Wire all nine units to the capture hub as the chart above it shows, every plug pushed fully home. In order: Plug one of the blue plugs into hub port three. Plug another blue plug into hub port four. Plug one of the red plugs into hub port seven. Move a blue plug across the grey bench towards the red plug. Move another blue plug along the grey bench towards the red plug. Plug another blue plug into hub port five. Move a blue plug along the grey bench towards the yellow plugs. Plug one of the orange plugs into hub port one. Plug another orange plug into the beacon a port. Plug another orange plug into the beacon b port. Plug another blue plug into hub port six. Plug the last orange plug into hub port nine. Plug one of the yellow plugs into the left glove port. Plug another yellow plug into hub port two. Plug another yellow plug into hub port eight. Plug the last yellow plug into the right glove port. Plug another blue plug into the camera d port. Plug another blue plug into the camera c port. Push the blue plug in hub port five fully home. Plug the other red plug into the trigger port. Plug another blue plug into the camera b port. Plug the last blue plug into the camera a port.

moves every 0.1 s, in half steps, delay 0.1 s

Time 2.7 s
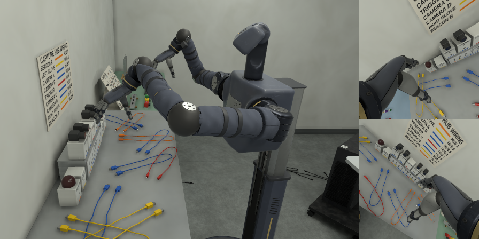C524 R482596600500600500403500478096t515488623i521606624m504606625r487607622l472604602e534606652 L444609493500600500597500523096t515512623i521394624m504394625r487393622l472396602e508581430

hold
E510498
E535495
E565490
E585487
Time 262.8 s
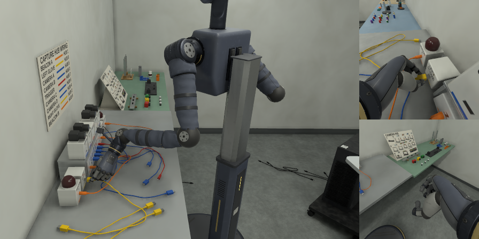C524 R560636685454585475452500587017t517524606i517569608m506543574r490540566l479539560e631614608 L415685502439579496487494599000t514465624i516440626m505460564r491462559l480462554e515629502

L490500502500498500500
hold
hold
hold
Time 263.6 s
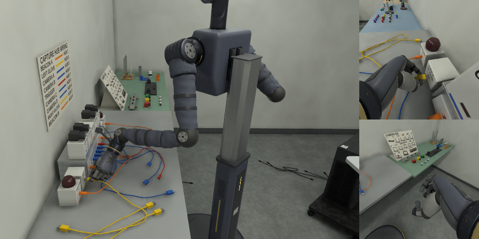C524 R560636685454585475452500587017t517524606i517569608m506543574r490540566l479539560e631614608 L414685502439579493482494598000t512463623i516439626m505460564r491462559l480462554e513631504

L483500511500488500500
L480500510501490502500
L478498509501492502500
L475498507
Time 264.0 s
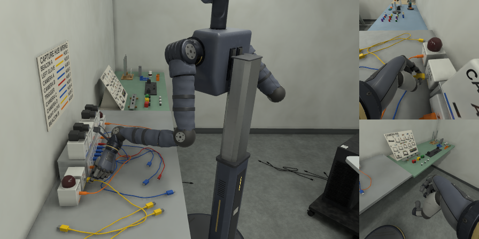C524 R561636685454585475451500587017t517524606i517569608m506543574r490540566l479539560e631614608 L414685503440579488473494596000t511458621i516434627m505460564r491462559l480462554e510633509

L474500506
L474500504e480500497
L473500502
L474502504501502502500
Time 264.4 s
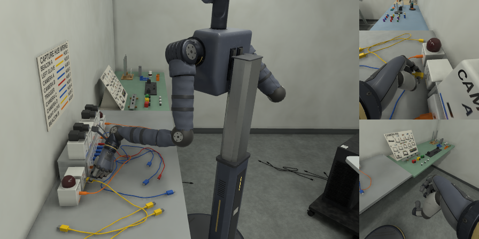C524 R561636685454585475451500587017t517524606i517569608m506543574r490540566l479539560e631614608 L412684503440579486471495596000t508453619i515430627m505460564r491462559l480462554e508633510

hold
hold
hold
hold
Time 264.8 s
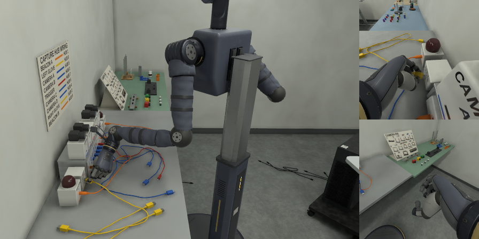C524 R561636684454585475451500587017t517524606i517569608m506543574r490540566l479539560e631614608 L412685503441579486471495596000t506451618i516430627m505459564r491462559l480462554e507633510

hold
hold
L498502507501506502500t512480489i505541484l499500500
L514502508501508502500t504493497i501515497l499500500
